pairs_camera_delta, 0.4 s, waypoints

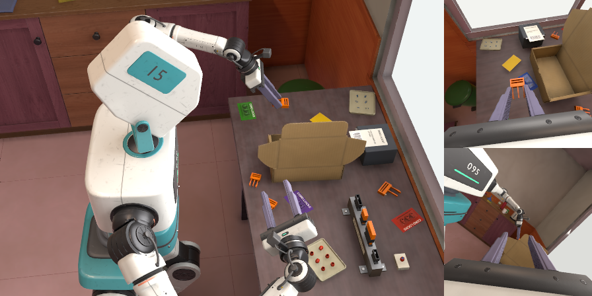R 141 113 1552, -15 -70 69, 84 -46 -28, 57. L 189 -163 2040, 58 58 57, -1 70 -71, 33. Base. Camera 2339, -1 -65 -76

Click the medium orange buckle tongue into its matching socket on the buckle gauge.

R: position x=+0 y=+0 z=+0 | L: position x=-12 y=+1 z=-114 rotation rx=-3.4 ry=+24.3 rz=+15.7 grip=-6 | base forward=+0 left=+0 turn_left=+0.0
